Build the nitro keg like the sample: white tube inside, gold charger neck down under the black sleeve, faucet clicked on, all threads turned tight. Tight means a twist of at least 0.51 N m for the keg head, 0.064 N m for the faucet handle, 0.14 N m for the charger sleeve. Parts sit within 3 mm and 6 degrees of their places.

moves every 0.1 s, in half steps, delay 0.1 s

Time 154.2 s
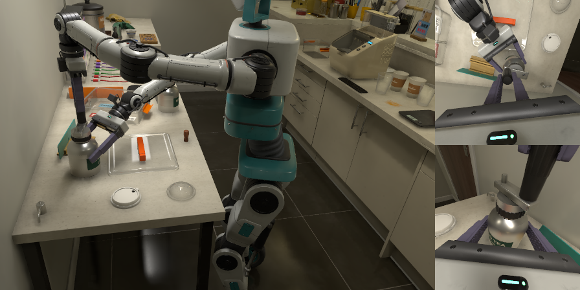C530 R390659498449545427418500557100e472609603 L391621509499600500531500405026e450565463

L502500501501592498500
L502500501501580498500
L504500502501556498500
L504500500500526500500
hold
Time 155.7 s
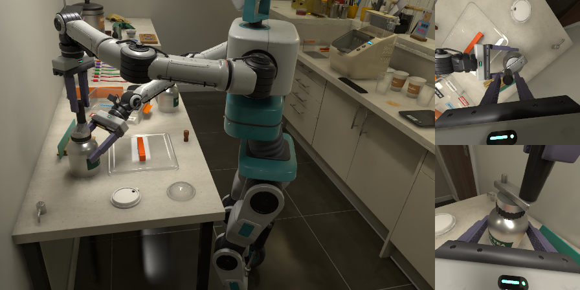C530 R390659498449546427418500557100e471609603 L391621509500600500463500407038e450565463

L501500498500458500500
L500500500500432500500
L500500500500414500500
L500500500500404500500
L500500500500398500500
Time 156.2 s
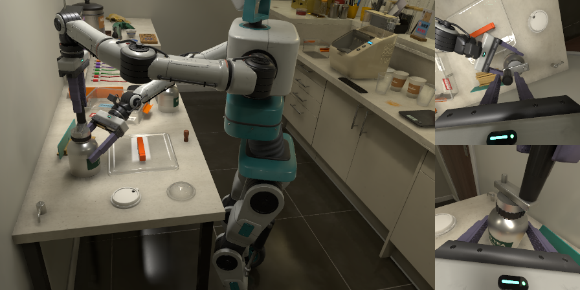C530 R390659498449546427418500557100e471609603 L392621509500600500517500402038e450565463

L500500500501398498500
L500500500501398498500
L500500500500398500500
L500500500500400500500
L500500500500400500500
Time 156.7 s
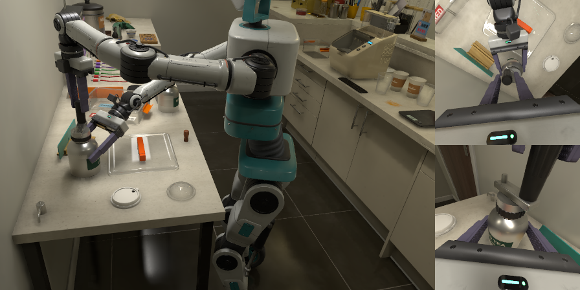C530 R390659498449546427418500557100e471609603 L392621509500600500591500458038e450565463

L500500500500398500500
L500500500500398500500
L500500500500398500500
L500500500500398500500
L500500500500398500500
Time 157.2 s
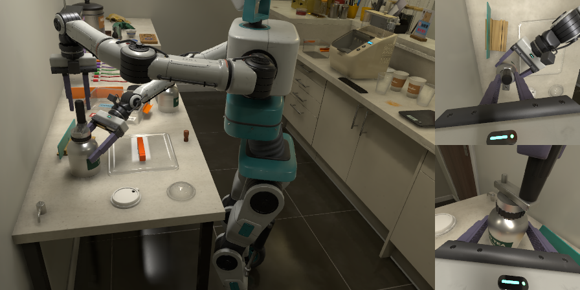C530 R390659498449546427418500557100e471609603 L391621509500600500586500550038e450565463

L500500500500400500500
L500500500500400500500
L500500500500398500500
L500500500500398500500
L500500500500398500500
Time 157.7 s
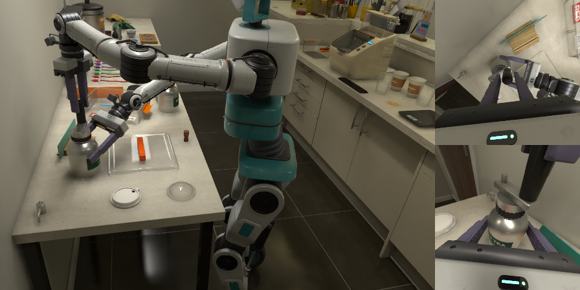C530 R390659498449546427418500557100e471609603 L391621509500600500508500600038e450565463

L500500500500398500500e499492502
L500500500500400500500
L500498500500400500500
L500498500500406500500
L500498500500420500500
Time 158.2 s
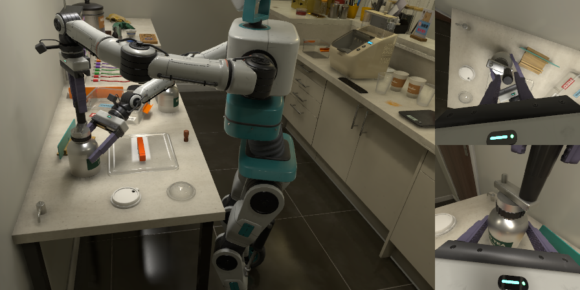C530 R390659498449546427418500557100e471609603 L391621509500600500424500565038e450564463

L500500500500446500500
L500500500500476500500
hold
hold
L500500500500500500461
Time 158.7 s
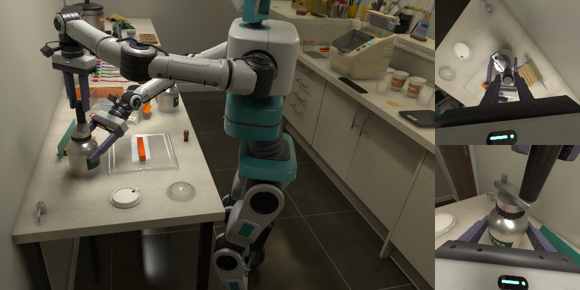C530 R390659498449546427418500557100e471609603 L391621509500600500407500537038e450564463

hold
hold
hold
hold
hold
L503500499500516500500
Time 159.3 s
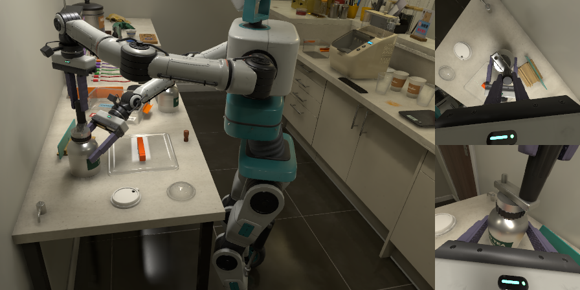C530 R390659498449545427418500557100e471609603 L391621509500600500407500537026e450564463

L502500501500540500500
L502500501500566500500
L500500500500586500500
L500500500500596500500
L500500500500598500500
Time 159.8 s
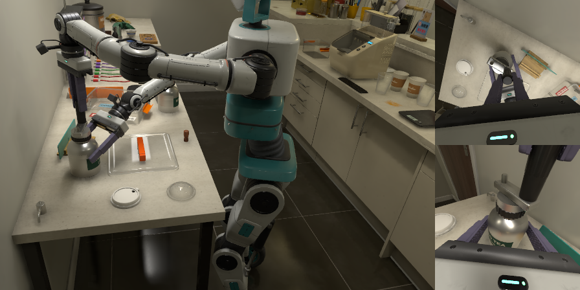C530 R390659498449545427418500557100e471609603 L391621509500600500440500580026e450564463

L502500501500598500500
L502500501500600500500
L500500500500600500500
L500500500500600500500
L500500500500598500500
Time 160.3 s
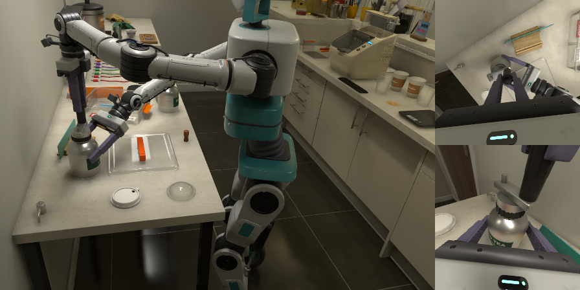C530 R390659498449545427418500557100e471609603 L391621509500600500529500596026e450564463

L502500501500598500500
L502500501500600500500
L500500500500600500500
L500500500501600498500
L500500500501598498500
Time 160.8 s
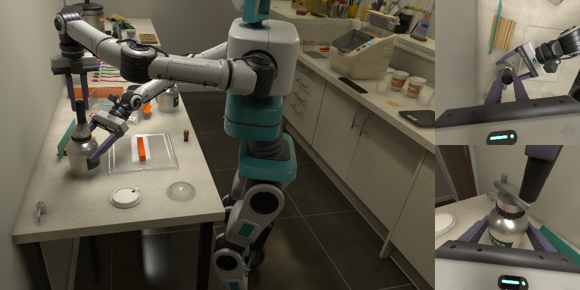C530 R390659498449545427418500557100e471609603 L391621509500600500594500534026e450564463

L502500501500598500500
L502500501500600500500
L502500501500594500500
L502500501501580498500
L502500501501556498500
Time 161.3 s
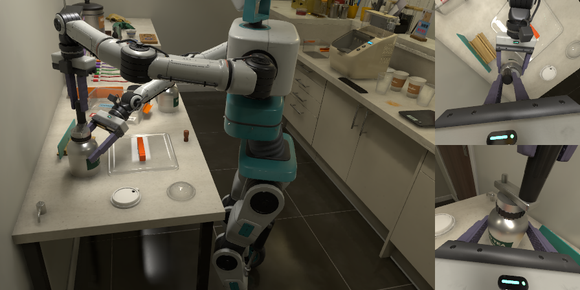C530 R390659499448545427418500558100e472609603 L391621509499600500586501449026e450565463

L503500499498526499500
hold
hold
hold
L503500499501504498519
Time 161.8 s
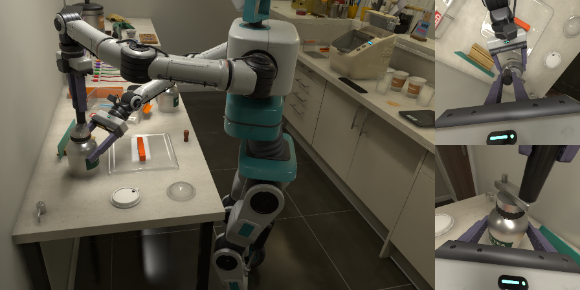C530 R389659498448545428419500558100e472609603 L391621509499600500577501436026e450564463

hold
hold
hold
hold
hold
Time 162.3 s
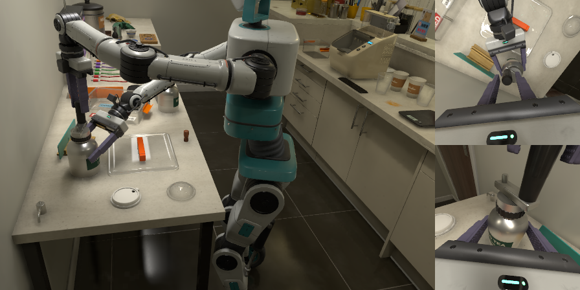C530 R390659499449546427418500557100e471609603 L392621509500600500575500434045e450565463

L500494500
L500482500
L500462500
L501440498
L500454480500492500500
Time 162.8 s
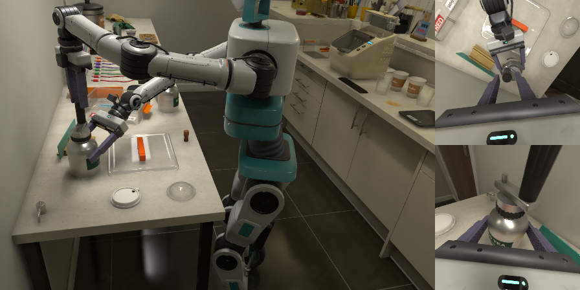C530 R390659499449546427418500557100e471609603 L391613509500600501575500434045e450561464

L498500451500478500500
L494542430500470500540
L495560423500468500540
L497564424498466499540
L498566422498466499540
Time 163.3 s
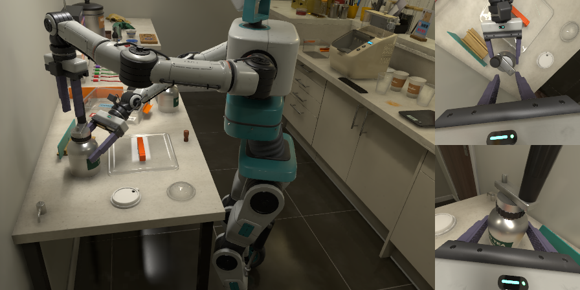C530 R390659499449546427418500557100e471609603 L391622492500600500590500456059e453566451

L496566421500466500540
L495566423500466500535
L495566423500468500500
L497566424500468500500
L497566424500466500500
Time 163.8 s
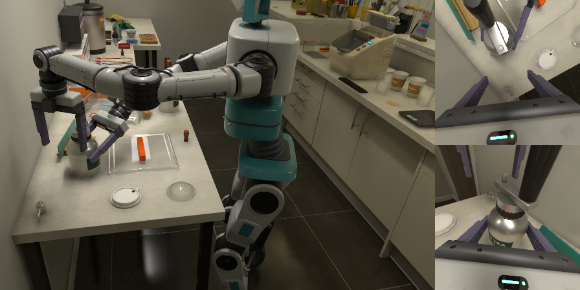C530 R390659499449546427418500557100e471609603 L390640471500600500599500487116e457574438

L495566423500466500500
L494564425499468502500
L497560429499470502500
L498552440500474500500
L498538455500480500500
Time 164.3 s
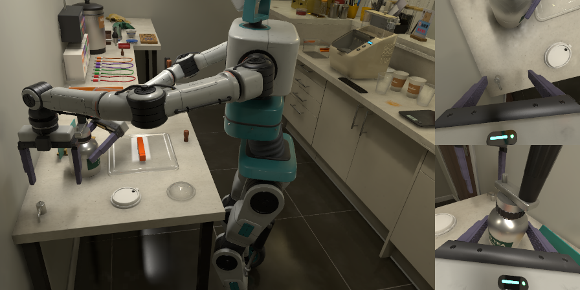C530 R390659499449546427418500557100e471609603 L389657451500600500599500516116e461581433

L496522474500488500500
L498510486499494502500
L500504496
L501502498
hold
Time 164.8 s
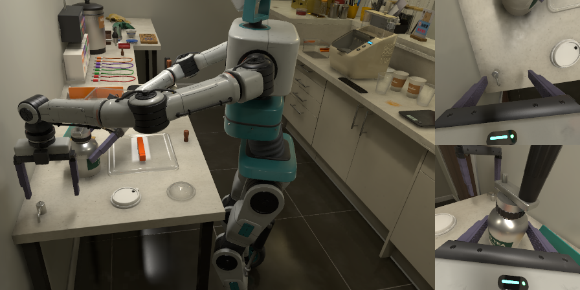C530 R390659498449546427418500557100e471609603 L388661447500600500597500522116e462583432

hold
L497510501500498500500
L497522503500496500500
L497538503
L497546503500496500500
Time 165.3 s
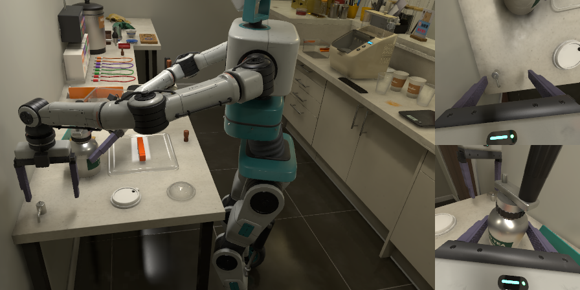C530 R390659498449546427418500557100e471609603 L388665447500600500597500524116e461585434

L497544503
L497534501
L498520499
L501510498
L500504500
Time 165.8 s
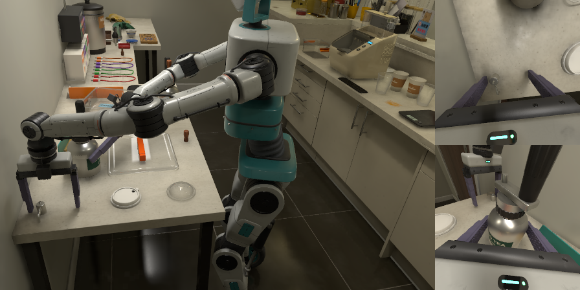C530 R390659498449546427418500557100e471609603 L387673448500600500597500525116e460589437

hold
hold
hold
hold
L500500500500500500460
L500500500500500500460
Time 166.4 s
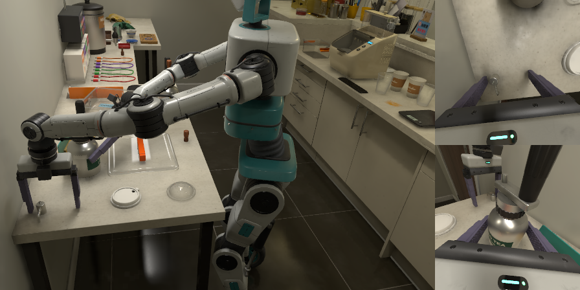C530 R390659498449545427418500557100e471609603 L387673448500600500597500525116e460589437

L500500500500500500460
hold
L500500500500500500460
L502500501501500498460
L502500501501500498460
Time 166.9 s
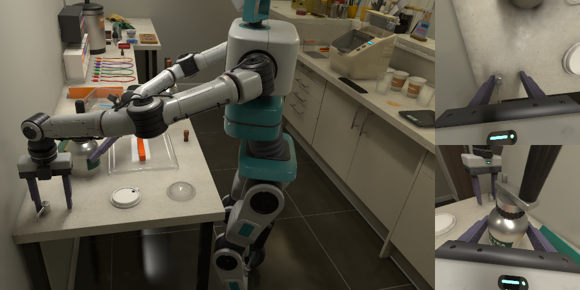C530 R390659498449545427418500557100e471609603 L387673448500600500597500525053e460589437

L500500500500500500460
L500500500500500500476
hold
hold
hold
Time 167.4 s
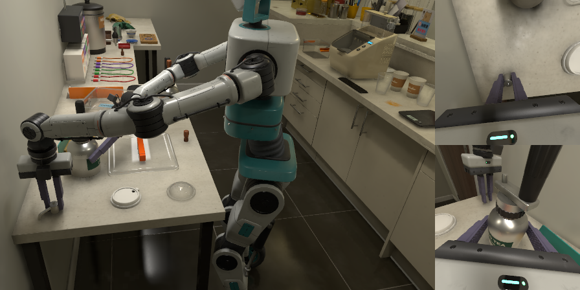C530 R390659498449546427418500557100e471609603 L387673448500600500597500525023e460589437

L500500500500500500529
hold
hold
hold
hold
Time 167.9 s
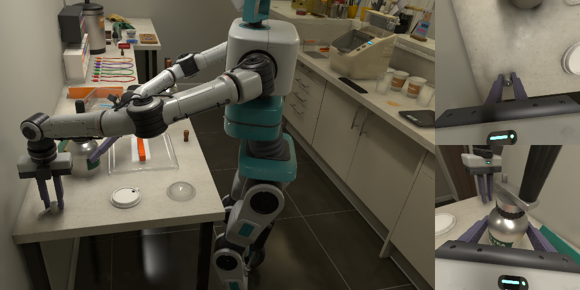C530 R390659498449545427418500557100e471609603 L387673448500600500597500525046e460589437

hold
hold
hold
hold
L502500501500510500500
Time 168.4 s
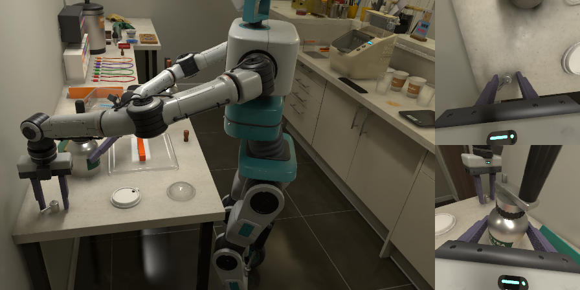C530 R390659498449545427418500557100e471609603 L387673448500600500597500525052e460589437

L504500500500520500500
L506500501500528500500
L506500501500534500500
L504500500500536500500
L504500500500538500500
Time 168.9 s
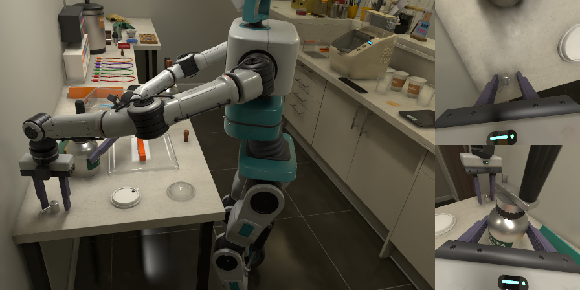C530 R390659498449545427418500557100e471609603 L389673448500600500600500499052e461589435

L503500499500538500500
L500500500500538500492
L497500501500536500500
L496500500500536500500
L495500498500534500500
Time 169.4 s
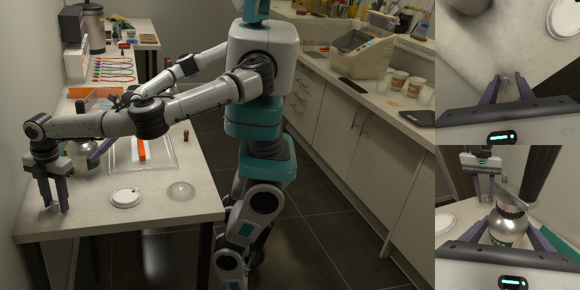C530 R390659498449545427418500557100e471609603 L388673448500600500593500463044e461589436

L493500497500530500500
L495500498500522500500
L496500498500514500500
L498500499500508500500
hold
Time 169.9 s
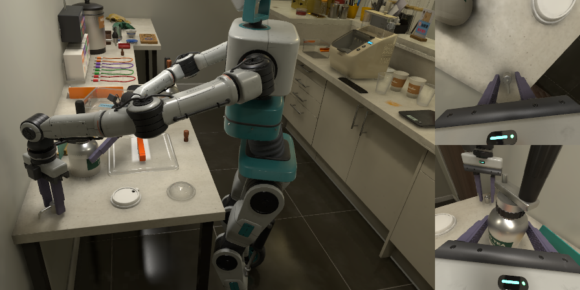C530 R390659498449545427418500557100e471609603 L387673447500600500585500447044e460589437

hold
L500500500500498500460
L500500500500500500460
L500500500500500500460
hold
L500500500500500500471
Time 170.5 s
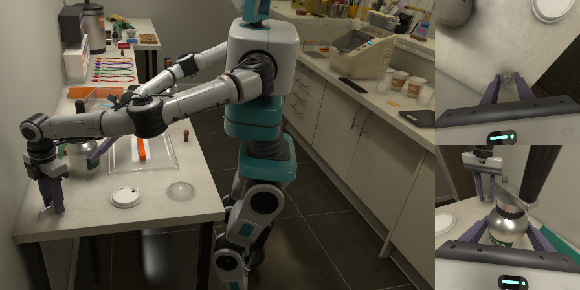C530 R390659498449545427418500557100e471609603 L387673447500600500585500447023e460589437

hold
L502498501
L507488503
L515472507500498500500
L517452516500492500500
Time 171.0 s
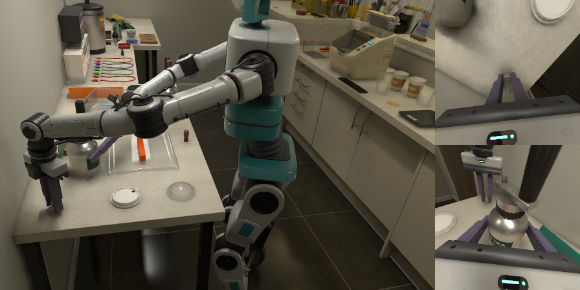C530 R390659498449545427418500557100e471609603 L388672448500600500585500447023e461587434

L515436531500484500500
L507424547500474500500
L499418556501466498500
L495416561501462498500e484462521
L496416562500460500500e480460524
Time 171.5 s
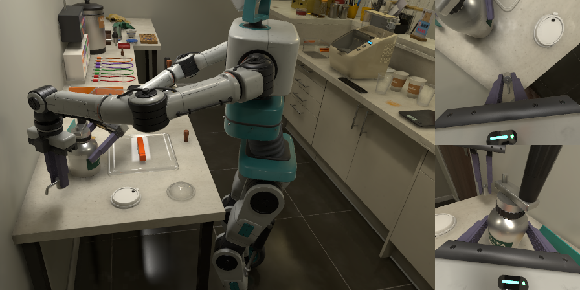C530 R390659498449545427418500557100e471609603 L390652459500600500594500467023e460578434

L496416562500462500500e484460526
L495416559500462500500
L495418559501462498500
L495422559501464498500
L496436549500472500500
